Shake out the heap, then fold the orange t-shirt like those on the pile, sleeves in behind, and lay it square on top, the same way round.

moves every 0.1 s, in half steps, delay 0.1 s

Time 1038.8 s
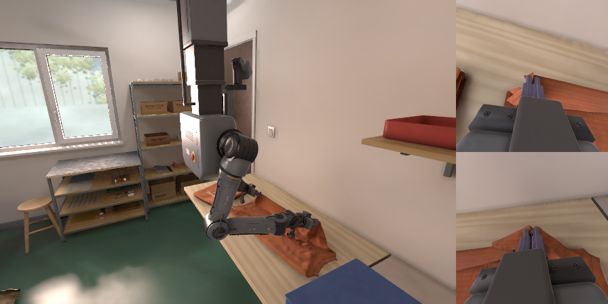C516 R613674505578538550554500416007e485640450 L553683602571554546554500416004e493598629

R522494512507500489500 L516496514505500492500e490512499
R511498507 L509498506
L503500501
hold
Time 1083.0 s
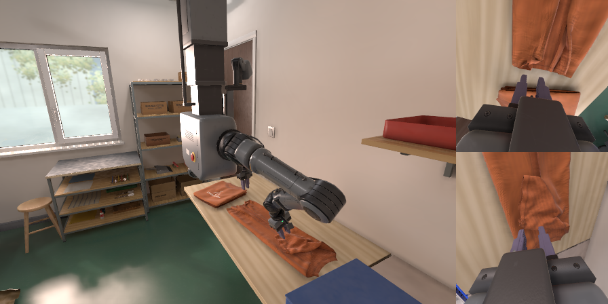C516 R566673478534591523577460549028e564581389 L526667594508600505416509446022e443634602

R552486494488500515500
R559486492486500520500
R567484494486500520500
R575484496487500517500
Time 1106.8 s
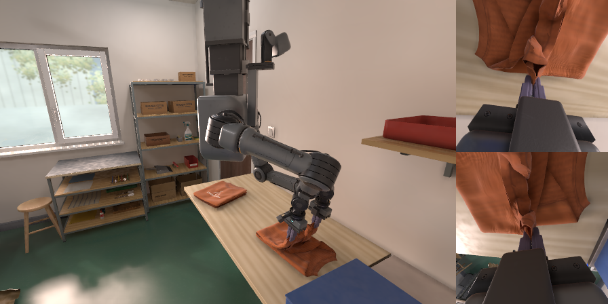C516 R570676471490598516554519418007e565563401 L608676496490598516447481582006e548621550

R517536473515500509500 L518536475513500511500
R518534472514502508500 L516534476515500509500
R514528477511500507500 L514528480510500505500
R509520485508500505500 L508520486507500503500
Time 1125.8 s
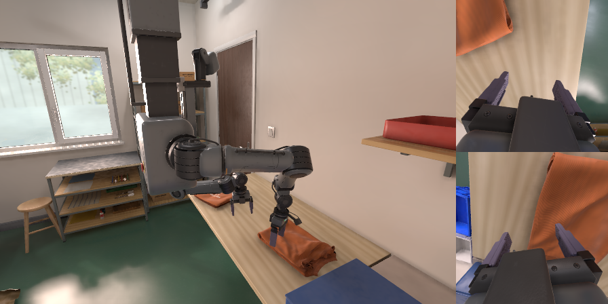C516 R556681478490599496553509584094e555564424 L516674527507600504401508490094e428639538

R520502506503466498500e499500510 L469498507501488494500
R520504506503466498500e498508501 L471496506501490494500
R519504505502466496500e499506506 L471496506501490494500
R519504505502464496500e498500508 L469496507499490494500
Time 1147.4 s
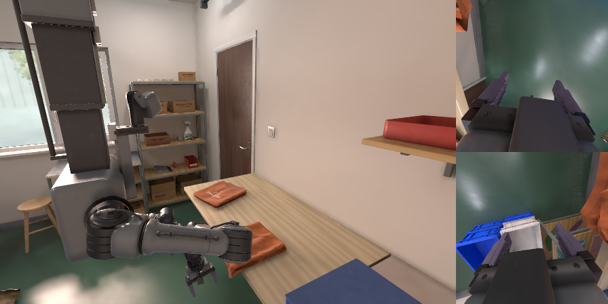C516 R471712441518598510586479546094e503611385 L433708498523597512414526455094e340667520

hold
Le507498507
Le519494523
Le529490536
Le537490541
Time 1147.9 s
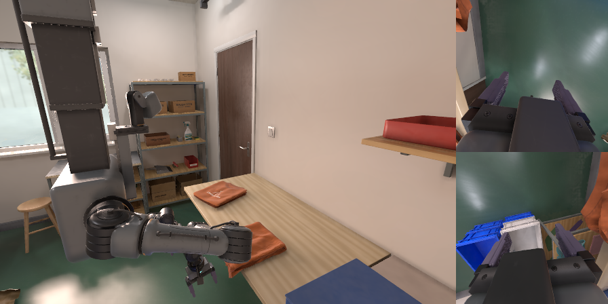C516 R470712441518598510586479546094e503611385 L433708498523596512414526455094e342667522

Le540488539
Le542486538
Le543484535
Le544484534
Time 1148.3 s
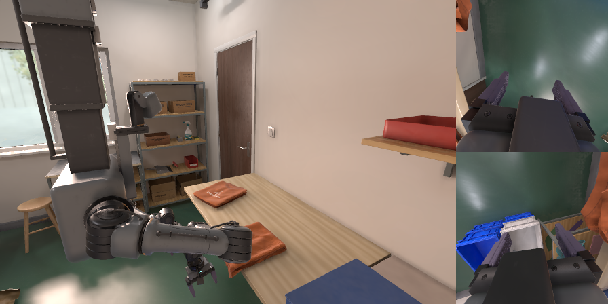C516 R470712441518598510586479546094e503611385 L433708498523596512415526455094e350664531

Le546482533
Le545482531
R506502491501500497500 L504500500501500497500
R517506473505500492500 L509502499503500493500
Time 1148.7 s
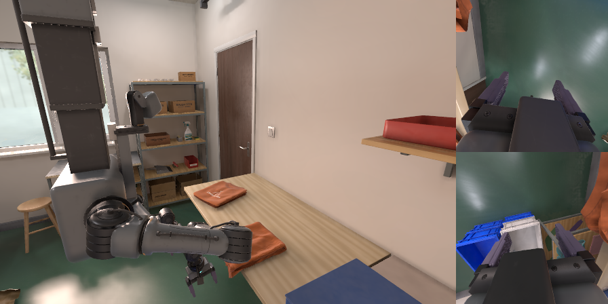C516 R470712441518598510586479546094e503611385 L433708498523596512415527455094e360660538

R530510449508502483500 L517504497508500486500
R543514429511502477500 L527504495511502479500e483510484
R546516430515500474500 L533502496511502477500e477512481
R541512440513500476500 L530502496511502477500e488506491
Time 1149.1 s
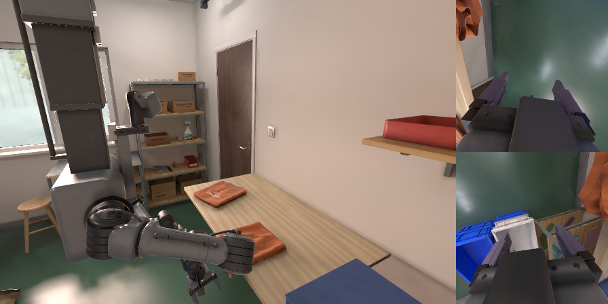C516 R477714431529594515584467543094e503612373 L437709498533593517417537457094e359661537

R535508453511502477500e484500404 L527500498510502478500e507494503
R527506472512500481500e488492435 L523500503508500483500e515494509
R520504479509500485500e499480475 L517500501508500486500e512498504
R514502489509500488500e499488487 L515500498506502487500e506500499
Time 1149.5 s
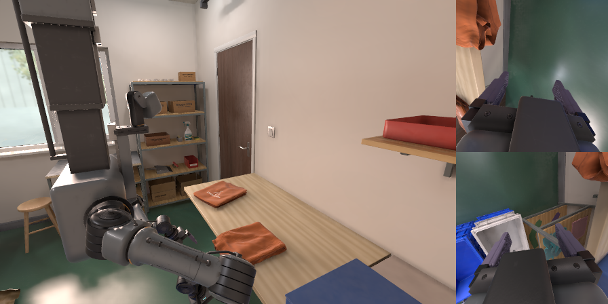C516 R484716420545586523577450539094e500612354 L443709498547585524424553461094e359661537

R510502494507500489500e489512471 L513500499505502490500
R513502490507500489500e479532459 L512502500505500490500
R513500494509500488500e474548462 L513500499506500487500e497508488
R516496492509500485500e473558475 L515498498506500487500e490512483
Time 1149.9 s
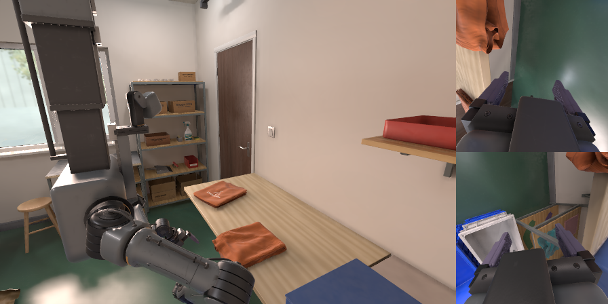C516 R487717418553581527572441536094e498614347 L446709498554579527429561465094e361662536

R516496495508500483500e478558495 L513500499507500489500e488512484
R515498498508502483500e485554514 L516500500506500487500e488510484
R516496507511500479500e483564534 L521500499508500483500
R514494515515500474500e463584516 L526500500511500477500
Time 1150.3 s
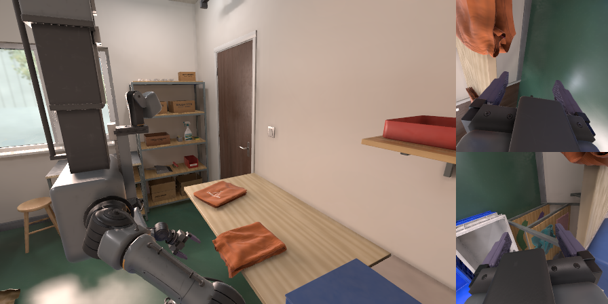C516 R490717416561573530566432532094e493625344 L449709497562572531435569468094e359664533

R508494521515500474500e430596475 L525500499512500474500
R505492520512500474500e411592451 L521500496511502477500e488514477
R508490521512500474500e411578458 L520498495511500477500e482516471
R508488533514500473500e413574476 L524498497512500474500e485516467
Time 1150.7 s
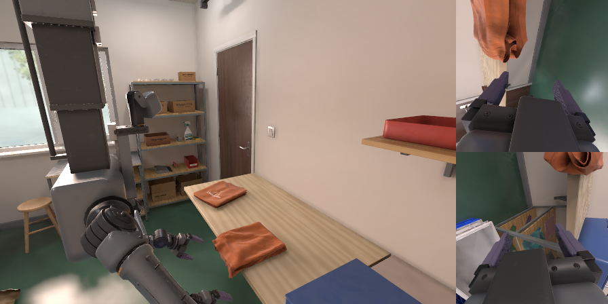C516 R492715419573558537552419526094e481643341 L455709497574557536449582475094e358667529

R507484545516500469500e414574497 L529496498516500472500e487518463
R501482558516500469500e417572518 L527498498516500472500e488518461
R493482570516500469500e423568535 L526496496514500470500e491516459
R488480580516500469500e421566551 L526496496514500470500e494516459
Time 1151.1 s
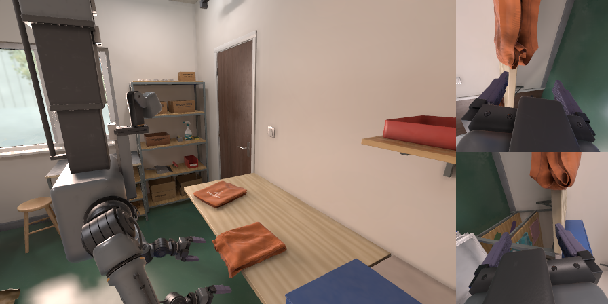C516 R493712428583537541533407517094e463658339 L461708496583537541467593484094e355670521

R487478586514500470500e421562558 L524496497514500470500e498516459
R486480572511500477500e434546552 L518498498511500477500e500514465
R489486554509500485500e452530541 L512498497507500484500e499510475
R493492528505500492500 Le499504487
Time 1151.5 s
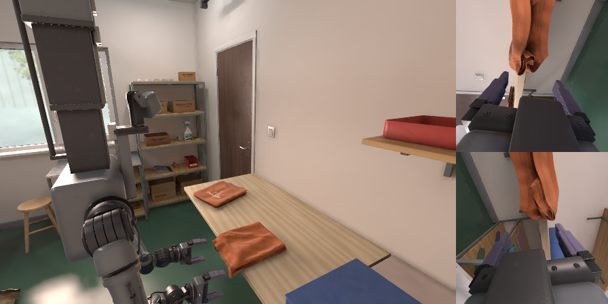C516 R490708445589514544513401507094e447671350 L466708496589514544487599494094e354674512

R498498508 L502500499502500499500
hold
hold
R508494502501500497500 L508498505501500497500
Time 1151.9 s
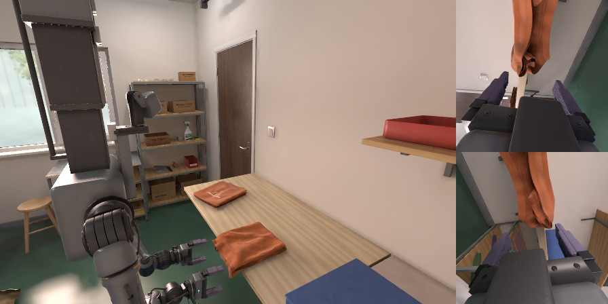C516 R490707449589511544509401505094e443673354 L467708495589511544490599495094e354674510

R516490507504500495500e494502499 L513496511503500493500e500502493
R528484511505500492500e488504500 L525494518504500491500e499504487
R532484513505500490500e489504505 L529494520505500490500
R535486516505498490500e489504509 L532496522505500490500
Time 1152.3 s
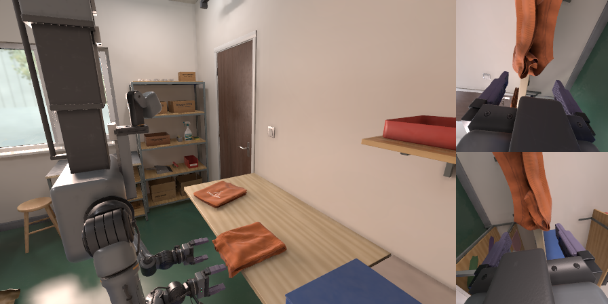C516 R493705450590506544506400503094e442673354 L470707498589506544495600497094e355675509

R537492517505500492500e489506509 L537496522503500493500
R537496517e490506511 L538498519
R534500517499500498500e500504512 L537500517
R533500515 L537500517
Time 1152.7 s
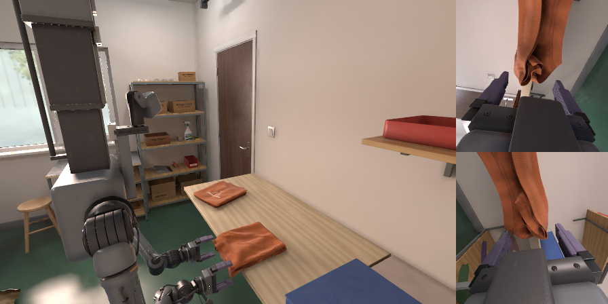C516 R501703454590500544500400500094e440675356 L477706502590500545500600500094e360676509

R534500517 L538500519
R537500517 L539500518
R534498517 L537500517
R524500513 L530500514
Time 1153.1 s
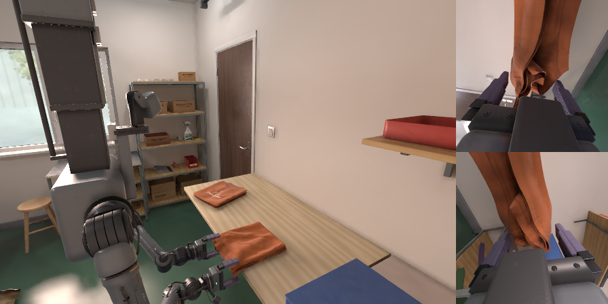C516 R509703457590500544500400500094e443675360 L486706506590500545500600500094e366676509

R517500508 L519500512
L509500504
hold
hold
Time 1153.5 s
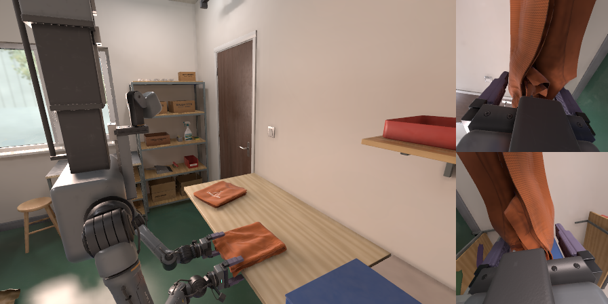C516 R513703460590500544500400500094e444674362 L490706509590500544500600500094e369676509

hold
hold
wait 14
R500498500 L497498499
R497496499 L493494497
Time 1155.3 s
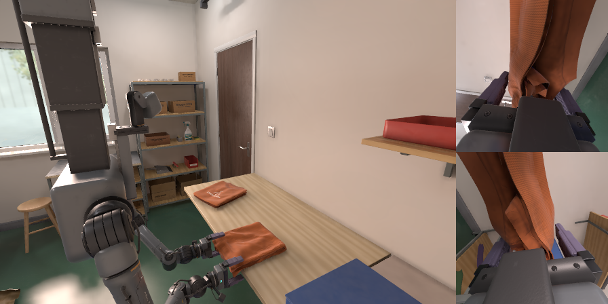C516 R512703459590500544500400500094e444674362 L490706508590501544499600500094e369676509

R493494497 L490490495
R492492495 L487486494
R492490495 L487484494502500499500
R492490495 L488484496
